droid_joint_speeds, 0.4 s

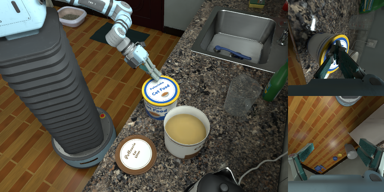R joints 70 0 45 0 -115 0, 552 -213 1126, 0 0 -100, 0 100 0, 120. L joints -3 56 118 14 -87 -20, 391 506 1066, 47 55 -70, 44 54 72, 0. Torso joints 488. Camera 976 303 1713, -60 15 -78, 30 95 -6

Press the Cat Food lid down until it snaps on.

[0.03, -0.01, -0.07, -0.01, 0.04, 0.01, 0.00, 0.00, -0.09, -0.10, -0.07, 0.08, -0.06, 1.00, 0.000]
